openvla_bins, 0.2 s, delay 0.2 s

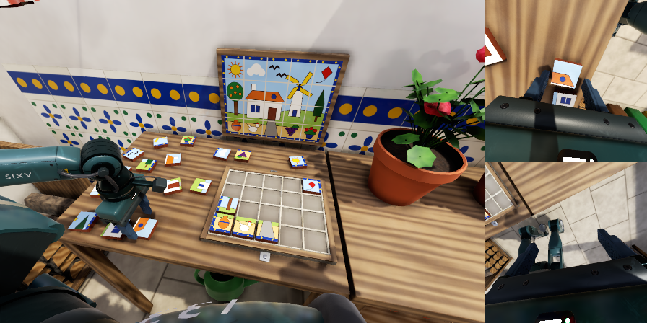R 367 120 190, 0 75 66, 93 25 -28, 110. L -257 151 519, 0 75 67, -16 66 -74, 61. Base. Head 22 41. Camera 1297, 0 -75 -66

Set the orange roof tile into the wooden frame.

128 128 128 128 128 128 255 129 132 132 128 128 128 142 128 128 128 128 128
